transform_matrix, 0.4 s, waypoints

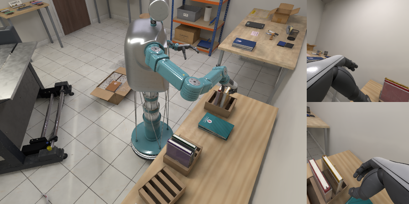R 509 -229 277, -1 34 -94, 97 -23 -10, 29, tips 15 25 125, 24 68 125, 7 69 126. L 336 207 293, 47 -78 -41, -88 -35 -33, 96, tips 15 12 123, 21 -106 124, 4 -106 125. Base. Camera 50 -1170 1093, -2 72 -70, 100 1 -2
right matrix: 0.252 0.968 -0.012 0.509 0.912 -0.233 0.337 -0.229 0.323 -0.096 -0.942 0.277; gripper: 0.029; thumb: 0.015 0.025 0.125; index: 0.024 0.068 0.125; middle: 0.007 0.069 0.126
left matrix: -0.112 -0.875 0.471 0.336 -0.514 -0.354 -0.781 0.207 0.850 -0.329 -0.411 0.293; gripper: 0.096; thumb: 0.015 0.012 0.123; index: 0.021 -0.106 0.124; middle: 0.004 -0.106 0.125
base: 0.000 0.000 0.000

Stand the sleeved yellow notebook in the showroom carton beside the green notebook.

right matrix: 0.489 0.854 0.178 0.567 0.728 -0.511 0.457 -0.128 0.481 -0.094 -0.871 0.265
left matrix: -0.112 -0.876 0.470 0.336 -0.514 -0.354 -0.781 0.207 0.851 -0.329 -0.410 0.293
